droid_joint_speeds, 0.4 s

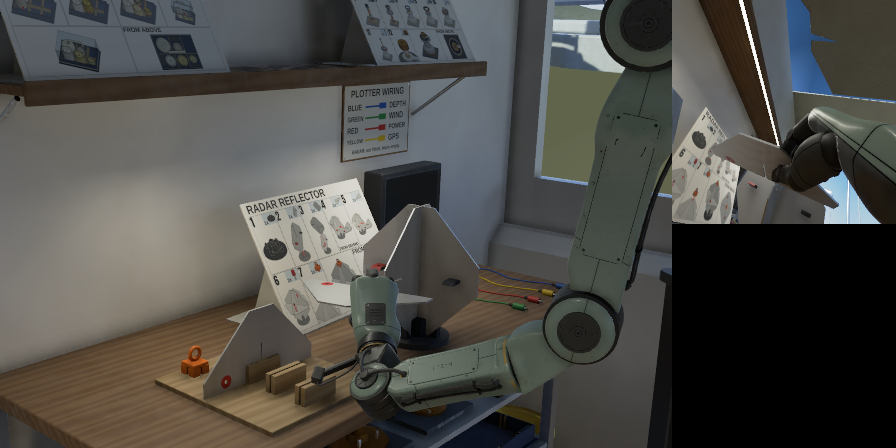R joints 37 1 66 -123 -82 119, 310 -456 160, -27 -94 -18, -3 -18 98, 0, tips 19 40 150, 28 55 144, 7 55 142, -13 45 71. Torso joints 787. Base. Camera 745 990 651, -25 -94 -23, -97 25 2

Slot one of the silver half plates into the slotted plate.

[0.05, 0.01, -0.14, -0.10, -0.13, 0.13, 1.00, 0.000, 0.000, 0.000, 0.000, 0.000, 0.000, 0.000, 0.000, 0.000, 0.000, 0.000, 0.000, 0.000, 0.000, 0.000, 0.000]
